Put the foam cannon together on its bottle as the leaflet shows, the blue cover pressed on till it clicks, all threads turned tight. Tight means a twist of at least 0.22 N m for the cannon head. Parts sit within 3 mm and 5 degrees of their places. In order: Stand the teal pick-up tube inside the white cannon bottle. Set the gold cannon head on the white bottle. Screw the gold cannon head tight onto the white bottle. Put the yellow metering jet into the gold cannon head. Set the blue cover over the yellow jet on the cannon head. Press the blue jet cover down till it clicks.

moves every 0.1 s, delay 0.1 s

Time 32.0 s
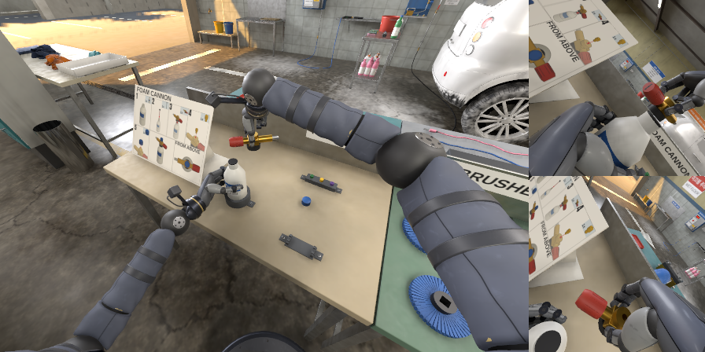C544 R486586379500600500476500597028t515529624i524572625m506572625r490542556l478542551e559552313 L475614364595501532532500405071t515495624i521410625m504409625r488408622l472403606e409628252 E505545

R482488475500482501500 Lt500495500i500505500m500505500r500505500l500504502
R483489474500482500500 Lt500495500i500505500m500505500r500505500l500504502
R484492475500483500500 Lt500501500i501500500m500505500r500505500l500504502
R485496477500485501500 Lt500499500i500501500m499500500r499500500l501506501
R490505485500490501500 Lt501487500i500505500m500501500r500501500l501508501
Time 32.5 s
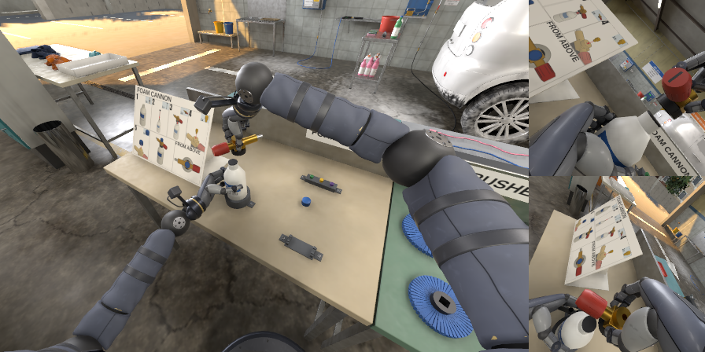C544 R477582367500600500448500585028t515529624i524572625m506572625r490542556l478542551e561552313 L475615364595501532532500405065t515494624i521414625m504414625r488414622l472409609e408628252 E505545

R496512493500495500500 Lt501474498i499511500m500504500r500502500l500506500
R499509498 Lt502468495i499515499m500507499r501504500
Lt501470495i499516499m500508499
Li500517499m500509499l500504501
R500499499
Lt500471495
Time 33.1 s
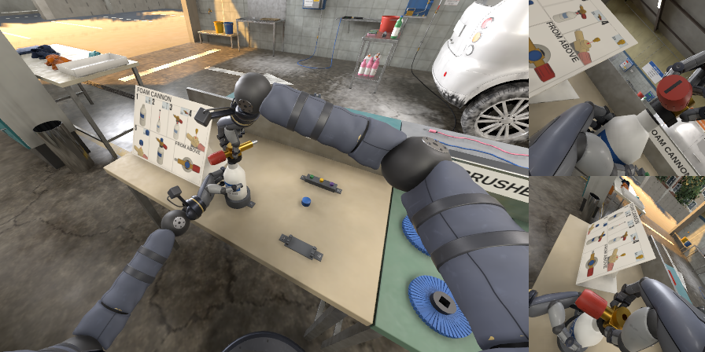C544 R475586364500600500442500581028t515529624i524572625m506572625r490542556l478542551e562555313 L475615364595501532532500405061t516490625i521414625m504414625r488413622l472415609e408628253 E505545

Lr500504500l500503500
R498500499499500500500
R495501498498500500500
R494503498
R497505499 Lt499470495r500504500l501504501
R499507499500501501500
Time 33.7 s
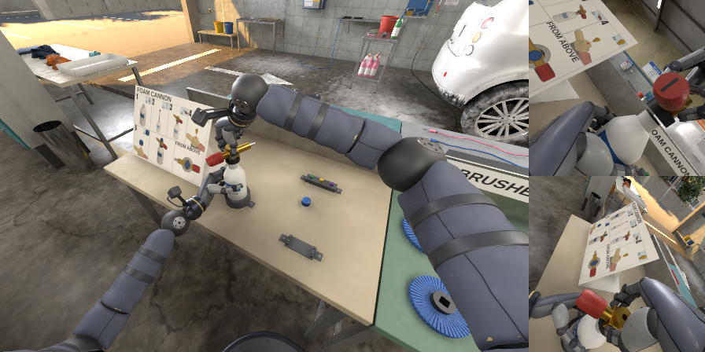C544 R473587363500600498442501581028t515529624i524572625m506572625r490542556l478542551e560555313 L475615364595501532532500405061t516490625i521415626m504414625r488413622l473415609e408628253 E505545

R500507499
R501506500500504500500
R500505501499510499500 Lm501508499l500503501
R499505501499515500500
R499505502500517500500
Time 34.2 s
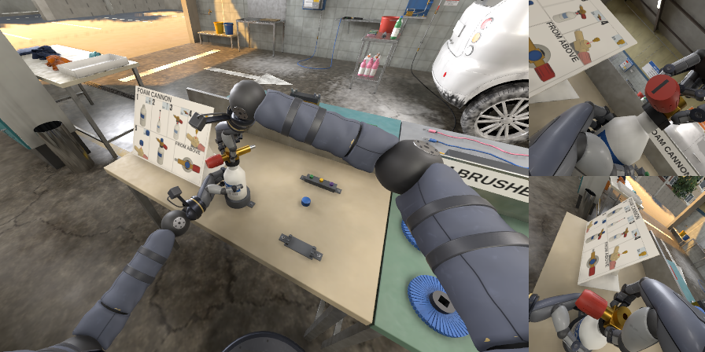C544 R473589363499600498448501586028t514529624i524572625m506572625r490542556l478542551e559556313 L475615364595501532532500405061t515491625i521415626m504414625r487413622l473415609e408627253 E505545

R500505502500517499500e493496500 Ll500502500
R500504502500517500500e491494500
R500503501500517500500e490492500
R500503501500517499500e488488500
R500502502500517499500e488484499 Ll500503501
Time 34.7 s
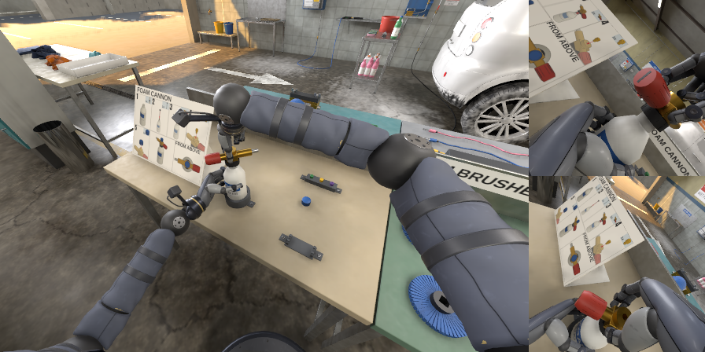C544 R473589364498600498480501598028t514528624i524571625m506572625r490542556l478542551e554551313 L475614364595501532532500405061t515490625i521415626m504414625r487413622l473414609e408627253 E505545

R499502502500516500500e487484499
R500503501500513500500e491486498
hold
hold
hold
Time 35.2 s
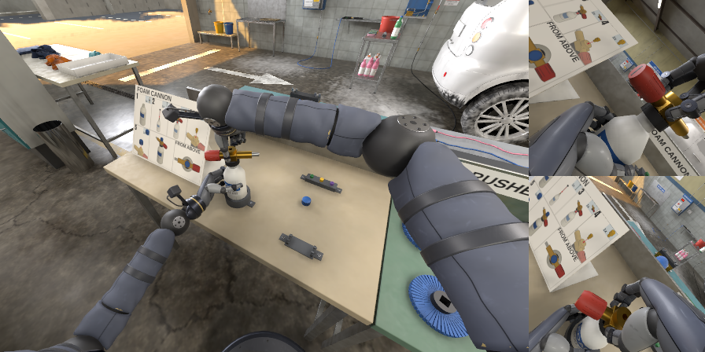C544 R472589364498600499501501600028t514528624i524571625m506572625r490542556l478542551e550545313 L475614364595501532532500405061t515490625i521415626m504414625r487413622l473415609e409628253 E505545

Rt503521493i498489497m500491497 Lt500465493i500519498m500510499r501505500l501502500
R500502501t501507498i499496499m500497499 Lt500458489i499523497m500512498r501506500
Rt500499500i500501500m500501500 Lt501457488i499524496l501503500
Rt500498500i501503500m500502500
R501501500t500498500i501504500m500504500 Ll500504501
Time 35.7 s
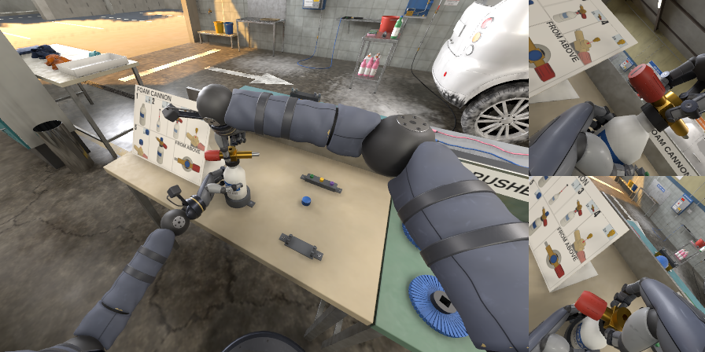C544 R472589364498600499501501600031t514526624i524572625m506573625r490542556l478542551e550545313 L475614364595501532532500405060t515490624i521415625m504415625r488414622l473415609e409628253 E505545

R501499500t500497500i500504500m500504500
R500491500t501492500m500504500r500500503l500498504
R500483499t501504500i499496500m500496500r500498510l501497509
R502479493t501512500i500489500m500489500
R506480485t500512500i500489500
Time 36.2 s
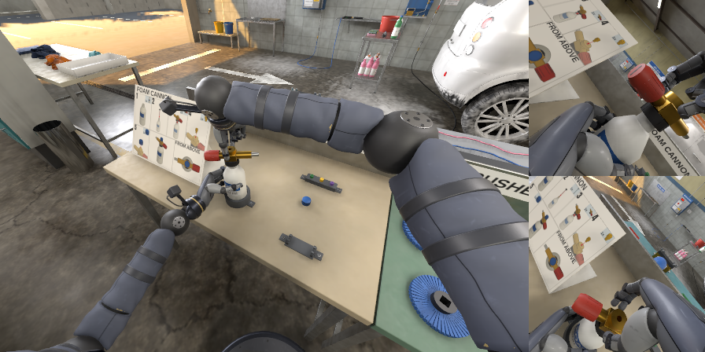C544 R473584364498600499501501600036t515523624i524574625m506575625r490541562l479539557e550543312 L475614364595501532532500405060t515490624i521415625m504415625r488414622l473415609e409628252 E505545

R509490475500500499500i500489500m500501500
R508502469500498499500t500503500i500503500
R499512476501493499500t501501500i499500500m500498500
R486519486500487499500t502514495i499494498m500488497r500500498l500501498
R475520498499484500500t500502500i500495500m500493500r500500501l500501500e492509501
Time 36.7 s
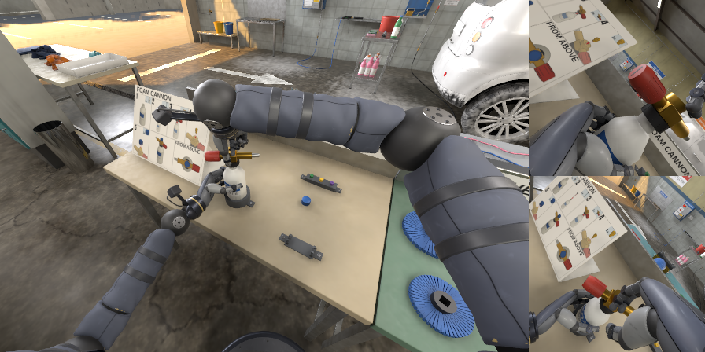C544 R474584351500600500494500600019t515534624i523566625m506570625r490540566l479539560e556542313 L475614364595501532532500405060t514491624i521416625m504415625r488414622l473415609e409628253 E505545

R469520509499482500500i500497501m500491501r500500501
R468521524498483499500i501499501l500500501
R474518539497485500500i500497500m501500503
R490503547499486501500t501506498i500495499m500498499r500500499
R506499545500486501500t500499500i500498500m500499500r500499500
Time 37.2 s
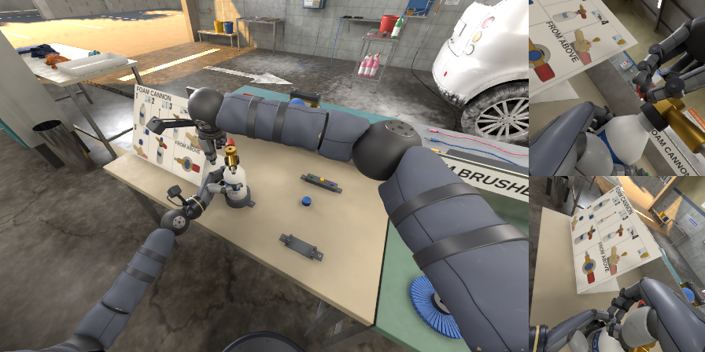C544 R460590363500600499464501593008t515536624i524559625m506560625r490540566l479540560e546547312 L475614364595501532532500405060t516490624i521416625m504415625r488415622l473416609e409628252 E505545

R522499540500487501500r500499500
R535501533500487501500r500500501e522500502
R544501518501487501500e539496502 Le497498501
R549500502501487500500r500501500e550500501
R544500484500486500500e554504497
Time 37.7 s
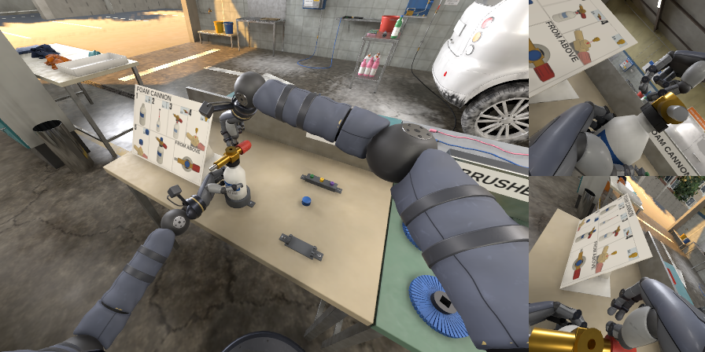C544 R476590379500600500442500581008t516536624i524558625m506559625r490540567l479540560e553549313 L475614364595501532532500405060t515490624i521416625m504415625r488414622l473415609e408628253 E505545

R535500470500486500500e553504493
R520500460500487500500
R505500454499487500500
R487501456499486500500
R472501462499486500500
